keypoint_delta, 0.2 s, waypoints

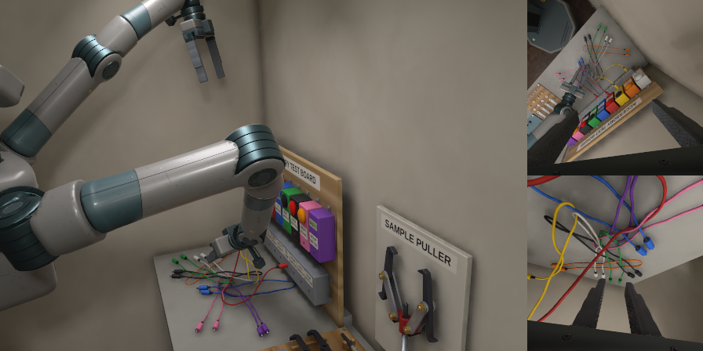R -178 606 1224, -48 60 64, -79 1 -61, 35. L -162 86 1395, 22 97 -6, 28 0 96, 128. Base. Camera 1572, -2 28 96, 100 6 0

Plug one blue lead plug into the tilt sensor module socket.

R489537505455498477474498458 L501500499 B500500500
